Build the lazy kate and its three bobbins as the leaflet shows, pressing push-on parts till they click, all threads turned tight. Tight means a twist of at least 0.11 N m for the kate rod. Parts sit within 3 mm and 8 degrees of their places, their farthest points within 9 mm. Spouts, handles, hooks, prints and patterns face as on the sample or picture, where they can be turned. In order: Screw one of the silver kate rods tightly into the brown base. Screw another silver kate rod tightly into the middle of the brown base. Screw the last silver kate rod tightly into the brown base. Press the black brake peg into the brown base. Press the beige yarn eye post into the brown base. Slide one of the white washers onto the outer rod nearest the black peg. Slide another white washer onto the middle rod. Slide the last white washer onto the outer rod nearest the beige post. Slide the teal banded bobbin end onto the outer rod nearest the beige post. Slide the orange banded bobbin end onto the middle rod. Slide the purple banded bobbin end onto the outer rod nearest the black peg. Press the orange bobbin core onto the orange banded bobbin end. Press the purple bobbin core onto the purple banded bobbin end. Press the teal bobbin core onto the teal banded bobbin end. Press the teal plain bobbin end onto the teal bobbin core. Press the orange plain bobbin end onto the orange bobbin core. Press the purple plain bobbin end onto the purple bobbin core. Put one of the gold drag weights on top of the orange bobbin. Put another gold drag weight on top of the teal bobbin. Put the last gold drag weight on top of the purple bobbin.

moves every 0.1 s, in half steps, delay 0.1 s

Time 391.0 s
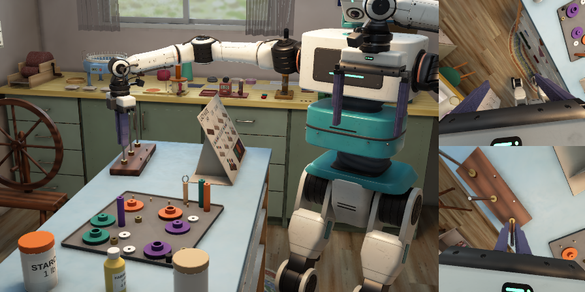C519 R415642665500600500567500425016e484563692 L582582521500600500418500557128e655528514

R500500500500394500500
R500500500500392500500
R500500500500392500500
R500500500500392500500
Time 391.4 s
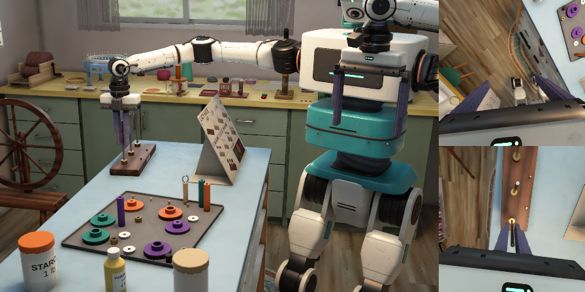C519 R415642666501600500600499496016e484563692 L582583521500600500418500557128e655528514

R500500500499392502500
R498500499497392501500
R500500500500392500500
R500500500500392500500
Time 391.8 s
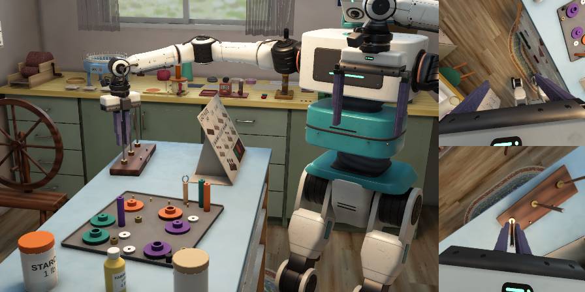C519 R415642666500600500570500571016e484563692 L582582521500600500418500557128e655528514

R500500500500392500500
R500500500500392500500
R500500500500392500500
R500500500498392499500
